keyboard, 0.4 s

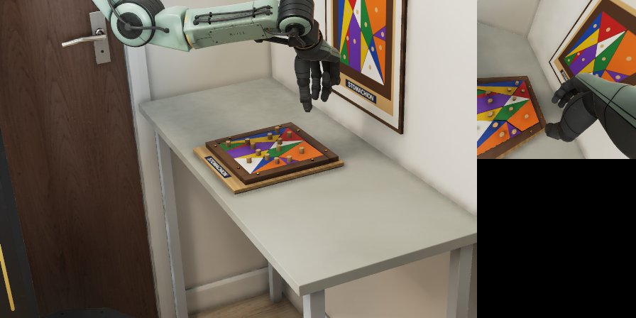R 131 662 1682, 0 100 1, 48 -1 88, 49, tips 19 22 148, 31 90 150, 8 90 150, -14 48 80. Base. Camera 834, -3 43 90, 100 6 0

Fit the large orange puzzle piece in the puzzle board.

esc
